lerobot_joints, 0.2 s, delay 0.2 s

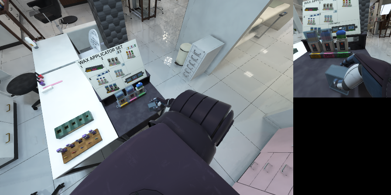R joints -21 15 31 73 93 -52 -38, 299 -314 57, 28 68 -68, 93 -38 0, 38, tips 14 19 104, 19 76 108, 6 63 105, -8 34 53, -18 33 48. Torso joints 814. Base. Head -44 61. Camera 96 -48 783, 35 -34 -87, -69 -72 0
{"j1.pos": -20.8, "j2.pos": 15.0, "j3.pos": 31.1, "j4.pos": 73.0, "j5.pos": 93.0, "j6.pos": -51.8, "j7.pos": -38.0, "grip.pos": 47, "thumb_x.pos": 14.4, "thumb_y.pos": 18.7, "thumb_z.pos": 103.7, "index_x.pos": 19.2, "index_y.pos": 76.1, "index_z.pos": 107.7, "middle_x.pos": 5.5, "middle_y.pos": 63.1, "middle_z.pos": 105.3, "ring_x.pos": -8.3, "ring_y.pos": 34.2, "ring_z.pos": 53.4, "little_x.pos": -17.9, "little_y.pos": 32.8, "little_z.pos": 48.5, "t1.pos": 814.4, "forward.pos": 0.0, "left.pos": 0.0, "turn_left.pos": 0.0, "pan.pos": -43.9, "tilt.pos": 60.9}

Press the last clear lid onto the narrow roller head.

{"j1.pos": -20.9, "j2.pos": 15.1, "j3.pos": 31.1, "j4.pos": 73.2, "j5.pos": 92.9, "j6.pos": -51.8, "j7.pos": -37.7, "grip.pos": 21, "thumb_x.pos": 16.0, "thumb_y.pos": 49.6, "thumb_z.pos": 91.8, "index_x.pos": 19.0, "index_y.pos": 61.6, "index_z.pos": 107.1, "middle_x.pos": 3.9, "middle_y.pos": 36.1, "middle_z.pos": 93.8, "ring_x.pos": -8.2, "ring_y.pos": 34.2, "ring_z.pos": 50.8, "little_x.pos": -16.9, "little_y.pos": 33.8, "little_z.pos": 46.2, "t1.pos": 814.4, "forward.pos": -0.1, "left.pos": -0.2, "turn_left.pos": 0.0, "pan.pos": -43.9, "tilt.pos": 60.9}
